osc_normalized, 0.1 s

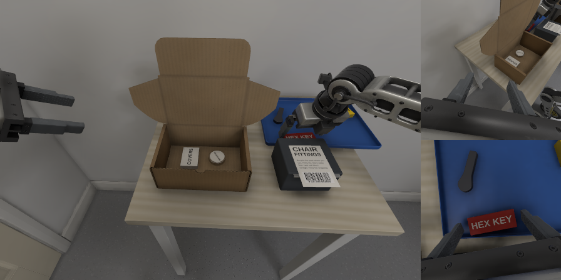R 547 -247 34, 34 4 -94, 13 -99 0, 110. L 402 275 203, 55 -56 -62, -80 -57 -21, 64. Base. Head 2 46. Camera 120 3 435, 69 3 -72, 4 -100 0

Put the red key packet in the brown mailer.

[0.000, -0.001, -0.028, 0.000, 0.000, 0.000, -1.00, 0.000, 0.000, 0.000, 0.000, 0.000, 0.000, -0.17, 0.000, 0.000, 0.000, 0.000, 0.000]
